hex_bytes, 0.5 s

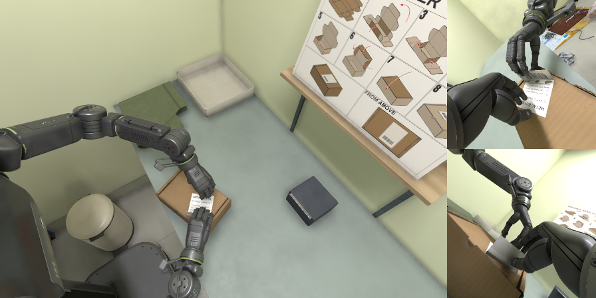R -88 748 241, 14 64 75, 12 -77 63, 15, tips 13 25 105, 18 53 105, 3 53 105, -11 52 102, -23 55 92. L -94 750 318, 2 100 -2, -65 2 76, 17, tips 12 -25 104, 18 -55 105, 3 -54 105, -11 -55 103, -23 -56 92. Base. Camera 1650, -2 84 55, 100 2 0

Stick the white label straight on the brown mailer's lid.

8298147C980D8157E8D2C8008008008008008007F37FB7FF80581C804800800800800800800800800800C80800800800800800800800800800800800800800800800800800800
